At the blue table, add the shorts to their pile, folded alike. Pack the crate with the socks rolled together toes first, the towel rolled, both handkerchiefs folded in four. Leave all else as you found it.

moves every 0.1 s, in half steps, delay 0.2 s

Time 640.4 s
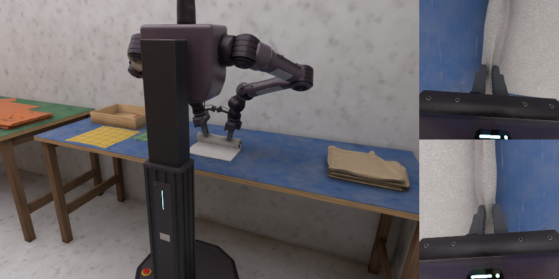C521 R526631606490594534538472588012e595541547 L496631620531594516462527412010e405541628

R489504478530500486500 L491502477531500487500e479502491
R488504480529502487500e502496501 L492504475529500487500e496496499
R488506480526502488500e492484535 L493506476525500489500e523488513
R490506481525500489500 L492506481525498489500
R494508485523500491500 L493508484523498491500
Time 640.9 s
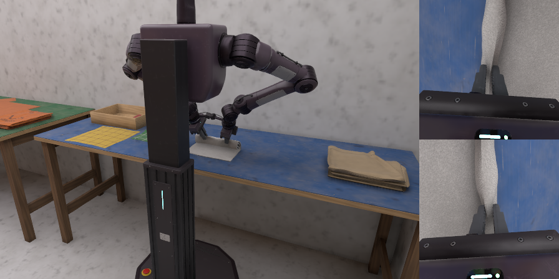C521 R523632601502582557533446577012e596541547 L494632614540582540466554423009e403540627

R496508489521500494500e457518558 L493508489520500491500e577512514
R498508490518500494500e467562502 L495508491518500491500e546544491
R499512486516502493500e468578482 L495510488516498493497e522566474
R496512486519502492500e457578486 L496512486518498491500e518576463
R490518487522500492500e451590468 L494520485522500489500e509590445
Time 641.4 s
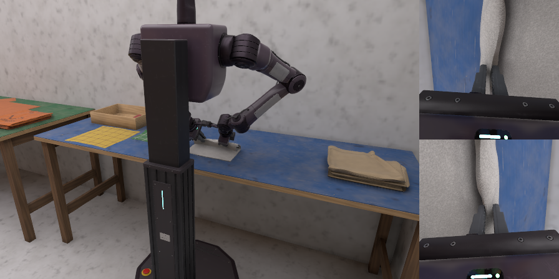C521 R522634597507571570528431567012e586549556 L492634610546571553471569434009e418547628

R493520486522502492500e463586441 L493520486522500489500e488586436
R499510492515502494500e480552452 L494510492514498493500e484550456
Le493516484
R502502501
hold
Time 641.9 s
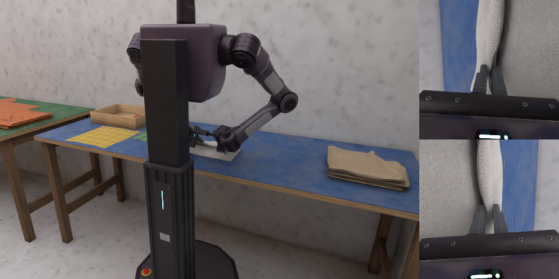C521 R521637595511560579524421556012e579564547 L491637607550561562475578443008e416563617

hold
hold
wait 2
L501502498
hold
hold
